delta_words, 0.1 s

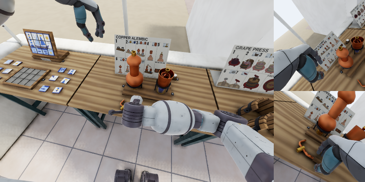R -10 587 268, 0 100 1, 23 -1 97, 40, tips 21 28 153, 34 88 155, 9 89 155. L -193 217 467, -1 100 -1, -51 -1 -86, 29, tips 21 -33 153, 34 -83 155, 9 -83 155. Base. Head 5 55. Camera 622, 0 82 58, 100 0 0

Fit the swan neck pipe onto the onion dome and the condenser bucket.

R left 2 down 13 tipaway 0 open 1t500499500 L right 0 open 1t500500500i500500500m500500499 B500500500
